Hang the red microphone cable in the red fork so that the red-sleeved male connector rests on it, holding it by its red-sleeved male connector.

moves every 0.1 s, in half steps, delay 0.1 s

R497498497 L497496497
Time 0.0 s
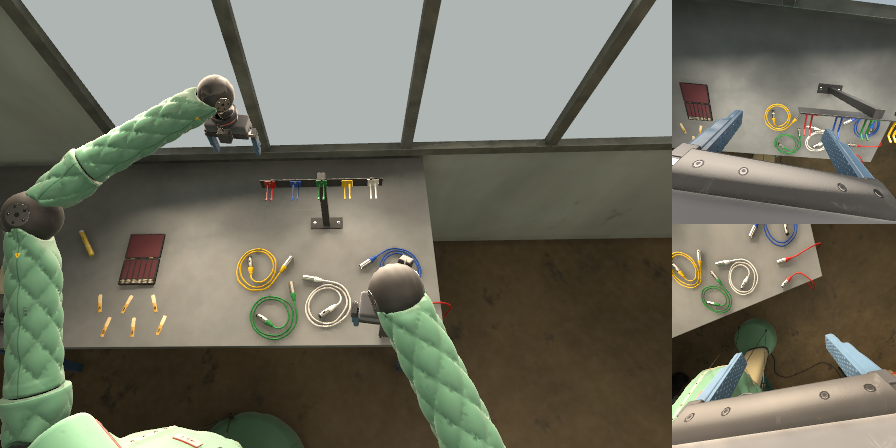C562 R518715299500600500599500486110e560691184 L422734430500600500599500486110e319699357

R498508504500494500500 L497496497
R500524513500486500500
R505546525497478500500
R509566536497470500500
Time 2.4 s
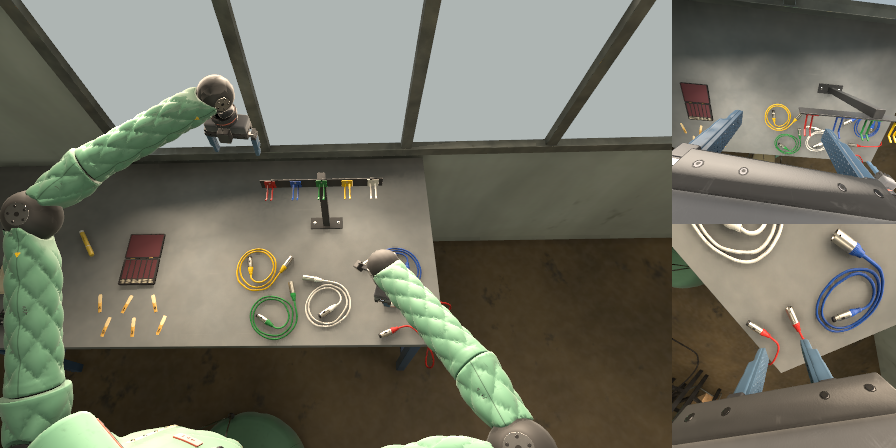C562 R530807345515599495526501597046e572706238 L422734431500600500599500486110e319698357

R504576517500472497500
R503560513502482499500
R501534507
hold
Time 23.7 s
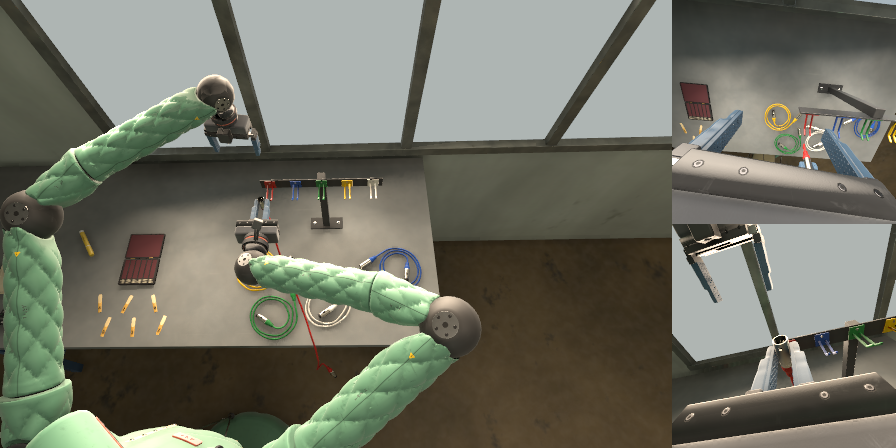C562 R439750398501516599600500499018e548704293 L422734430500600500599500486110e319698357

hold
hold
hold
hold
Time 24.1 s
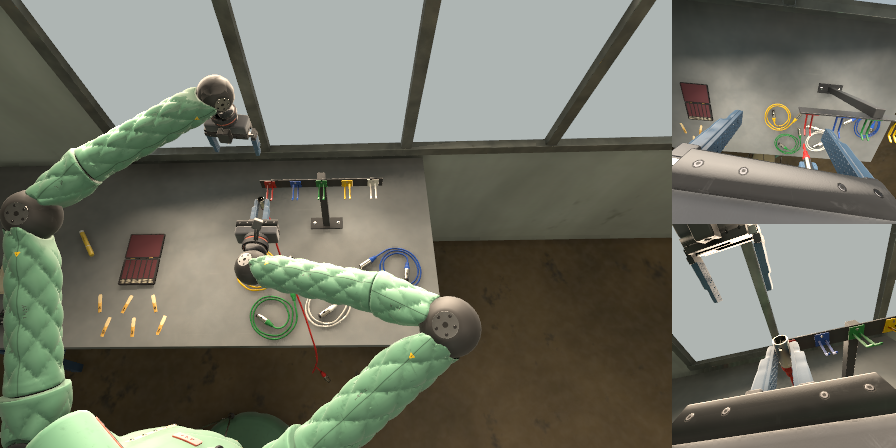C562 R439750398501516599600500499018e548704293 L422734430500600500599500486110e319698357

hold
hold
hold
hold
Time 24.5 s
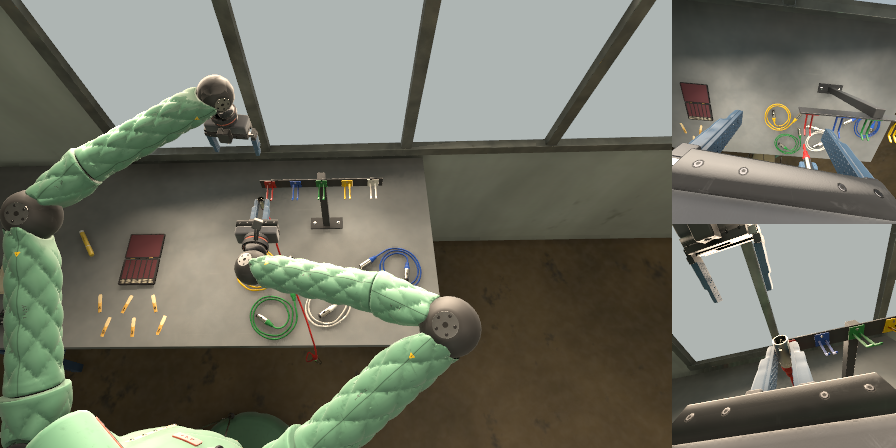C562 R439750398501516599600500499018e548704293 L422734430500600500599500486110e319698357

hold
hold
hold
hold
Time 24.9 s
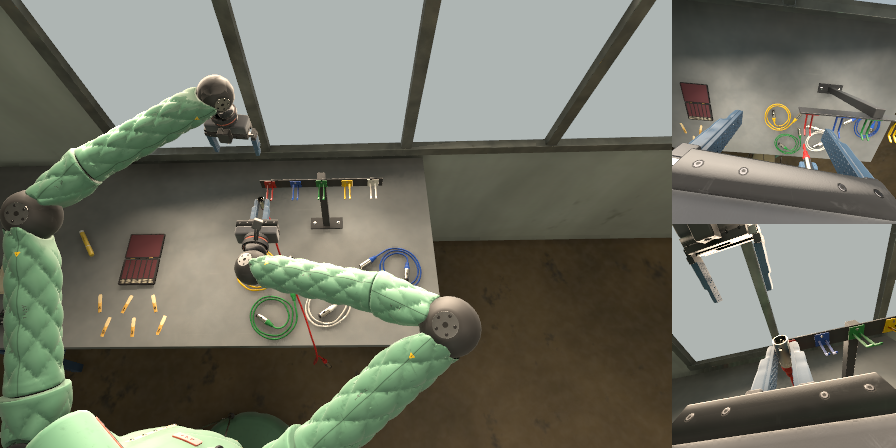C562 R439750398501516599600500499018e548704293 L422734430500600500599500486110e319698357

hold
hold
hold
hold
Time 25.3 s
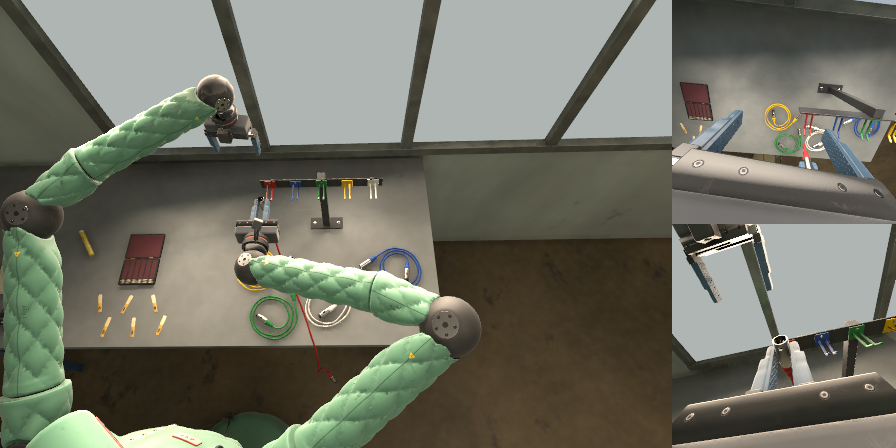C562 R439750398501516599600500499018e548704293 L422734430500600500599500486110e319698357

hold
hold
hold
hold
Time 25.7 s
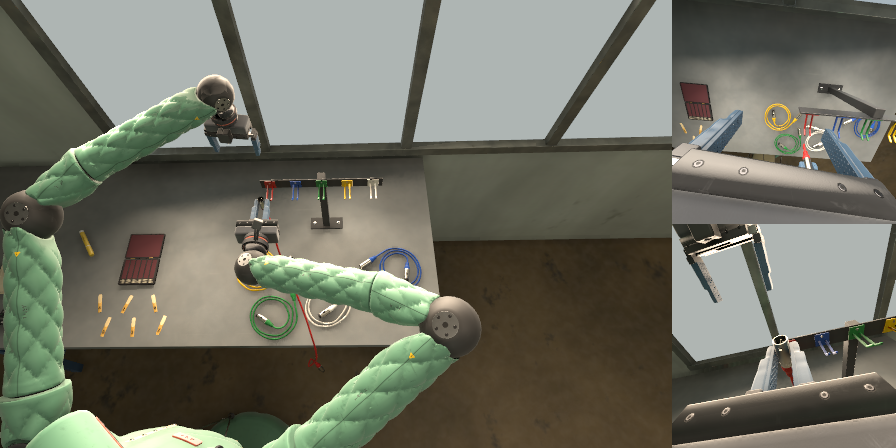C562 R439750398501516599600500499018e548704293 L422734430500600500599500486110e319698357

hold
hold
hold
hold
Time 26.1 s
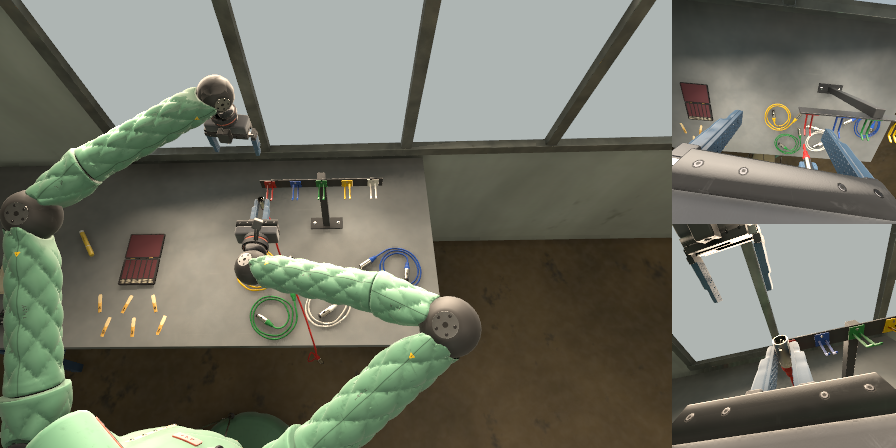C562 R439750398501516599600500499018e548704293 L422734430500600500599500486110e319698357

hold
hold
hold
hold
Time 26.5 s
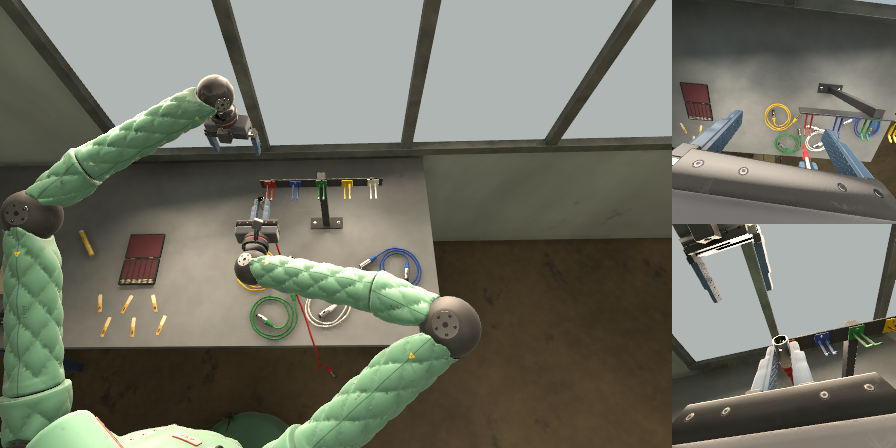C562 R439750398501516599600500499018e548704293 L422734430500600500599500486110e319698357

hold
hold
hold
hold
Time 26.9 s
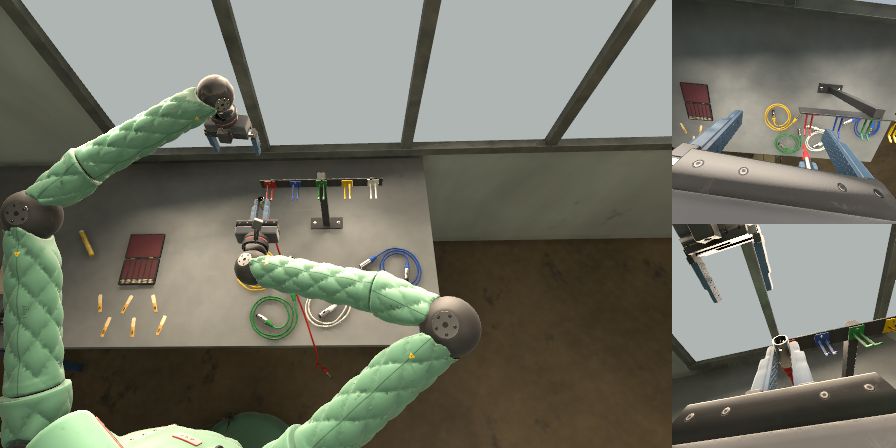C562 R439750398501516599600500499018e548704293 L422734430500600500599500486110e319698357

hold
hold
hold
hold
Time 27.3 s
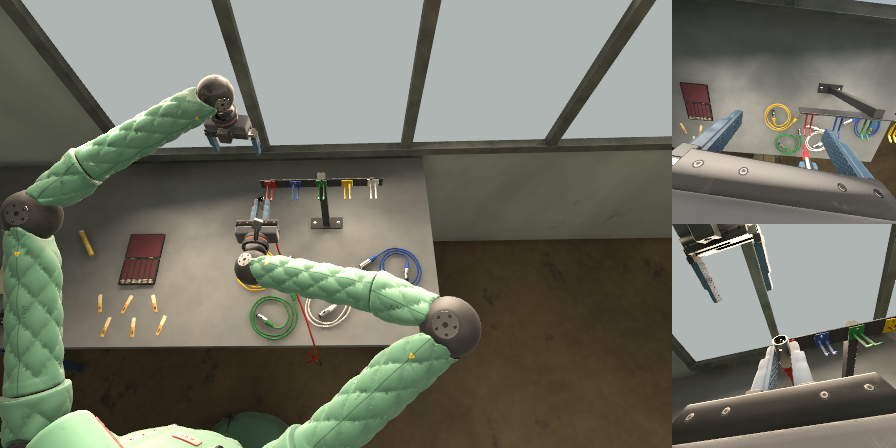C562 R439750398501516599600500499018e548704293 L422734430500600500599500486110e319698357

hold
hold
hold
hold
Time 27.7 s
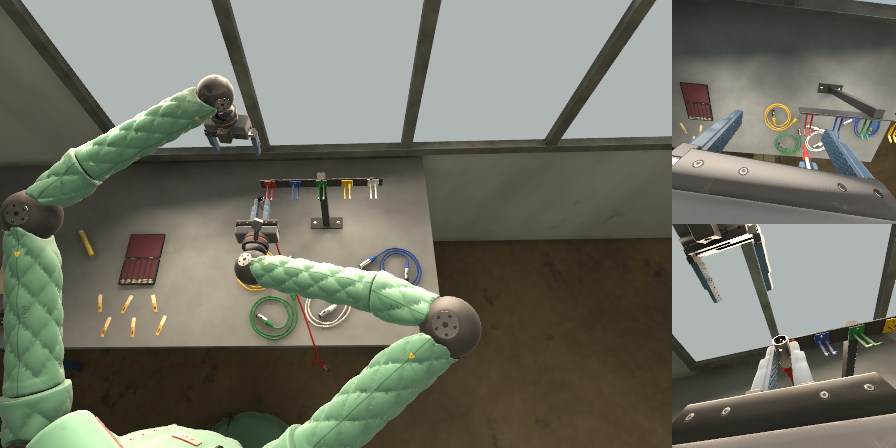C562 R439750398501516599600500499018e548704293 L422734430500600500599500486110e319698357

hold
hold
hold
hold
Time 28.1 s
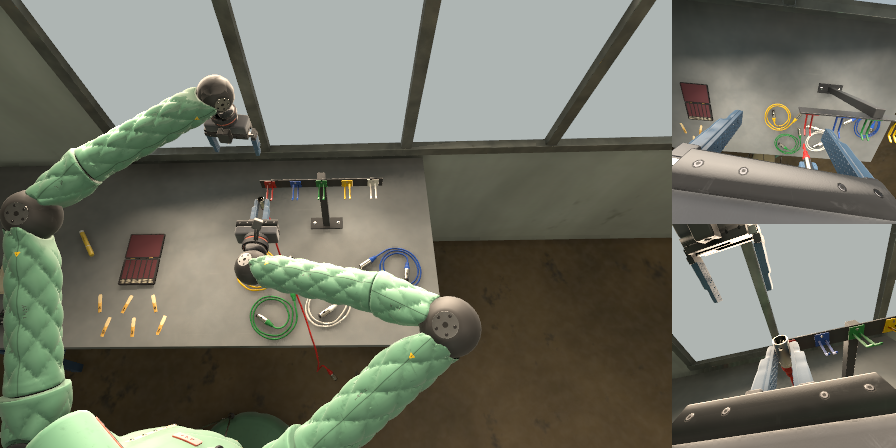C562 R439750398501516599600500499018e548704293 L422734430500600500599500486110e319698357

hold
hold
hold
hold
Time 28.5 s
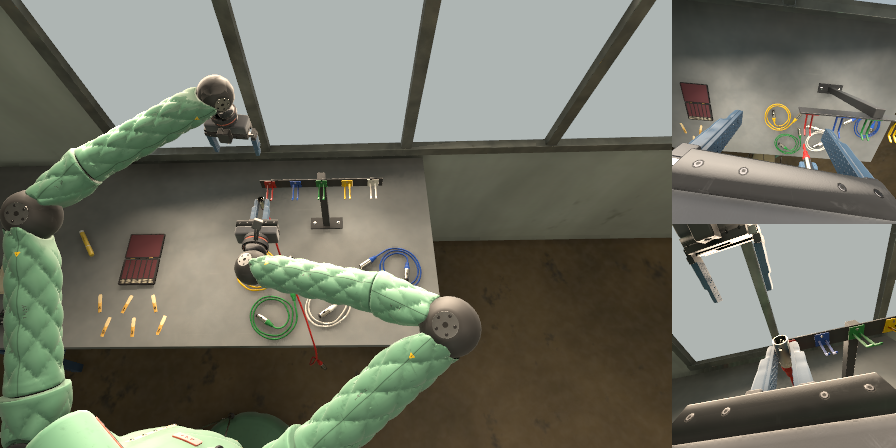C562 R439750398501516599600500499018e548704293 L422734430500600500599500486110e319698357

hold
hold
hold
hold
